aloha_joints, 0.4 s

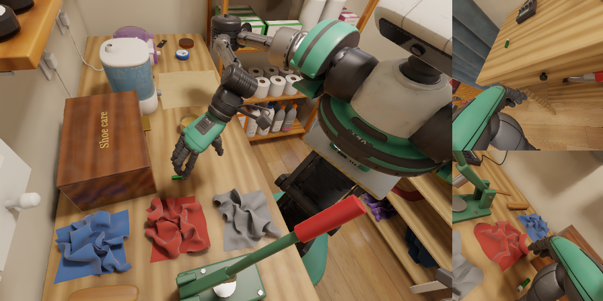R joints 65 78 -54 139 57 -79 60, 423 -222 137, 0 0 -100, 100 0 0, 96, tips 15 -12 123, 21 106 124, 4 106 125, -13 107 122, -28 104 102. L joints 43 120 -75 144 29 -30 76, 302 372 4, -3 0 -100, -99 -10 3, 96, tips 15 12 123, 21 -106 124, 4 -106 125, -13 -107 122, -28 -104 102. Torso joints 249. Base. Camera 631 46 614, -46 -43 -78, -76 64 10
[0.743, 2.087, -1.317, 2.513, 0.498, -0.523, 1.321, 1.00, 0.015, 0.012, 0.123, 0.021, -0.106, 0.124, 0.004, -0.106, 0.125, -0.013, -0.107, 0.122, -0.028, -0.104, 0.102, 1.130, 1.353, -0.937, 2.426, 1.003, -1.379, 1.050, 1.00, 0.015, -0.012, 0.123, 0.021, 0.106, 0.124, 0.004, 0.106, 0.125, -0.013, 0.107, 0.122, -0.028, 0.104, 0.102, 0.249, 0.000, 0.000, 0.000]

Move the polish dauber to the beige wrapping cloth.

[0.731, 2.067, -1.308, 2.486, 0.514, -0.516, 1.308, 1.00, 0.015, 0.012, 0.123, 0.021, -0.106, 0.124, 0.004, -0.106, 0.125, -0.013, -0.107, 0.122, -0.028, -0.104, 0.102, 1.133, 1.318, -0.945, 2.407, 0.989, -1.400, 1.049, 1.00, 0.015, -0.012, 0.123, 0.021, 0.106, 0.124, 0.004, 0.106, 0.125, -0.013, 0.107, 0.122, -0.028, 0.104, 0.102, 0.249, 0.011, 0.009, 0.018]
